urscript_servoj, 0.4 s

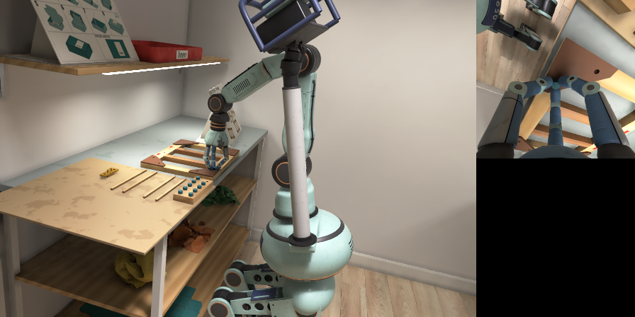R joints 10 -16 133 3 50 -11, 282 -46 40, 0 0 -100, 100 -3 0, 12, tips 0 -14 146, 12 7 147, -12 6 147. Torso joints 69. Base. Camera -142 1296 534, 23 -92 -31, -95 -27 12
servoj([0.1816, -0.2729, 2.3141, 0.0595, 0.8755, -0.1888])
rq_move(234)
set_thumb([0.000, -0.014, 0.146])
set_index([0.012, 0.007, 0.147])
set_middle([-0.012, 0.006, 0.147])
set_torso([0.069])
set_base([0.000, 0.000, 0.0000])

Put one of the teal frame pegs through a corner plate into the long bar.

servoj([0.1814, -0.2731, 2.3137, 0.0593, 0.8763, -0.1884])
rq_move(228)
set_thumb([0.000, -0.016, 0.146])
set_index([0.015, 0.008, 0.147])
set_middle([-0.014, 0.008, 0.147])
